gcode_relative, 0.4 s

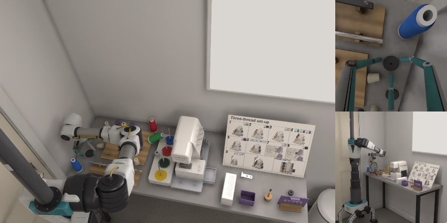R 514 144 781, 0 0 -100, 50 87 0, 62, tips 0 -38 199, 32 18 200, -32 19 200. Base. Camera -418 -512 2281, 63 11 -77, 6 -99 -9

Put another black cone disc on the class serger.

G91 G1 X0.6 Y0.1 Z-4.2 A0.0 B0.0 C0.0 S61.8
